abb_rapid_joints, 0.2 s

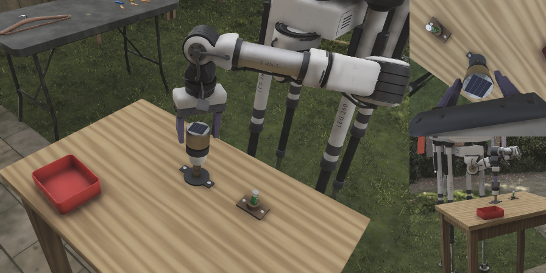R joints -63 108 74 120 66 94 -121, 628 -11 140, 0 -1 -100, 86 -50 0, 74. Torso joints 572. Base. Camera 1115 430 637, -60 -52 -61, -67 74 4
MoveAbsJ [-63.0,108.0,73.9,120.3,66.3,93.8,-120.5], vmax, fine, tool0;
g_MoveTo 73.7;
Set_torso [572.4];
Set_base [0.0,0.0,0.0];

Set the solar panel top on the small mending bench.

MoveAbsJ [-63.0,107.6,74.5,120.8,66.9,93.3,-120.7], vmax, fine, tool0;
Set_base [0.0,0.1,0.0];
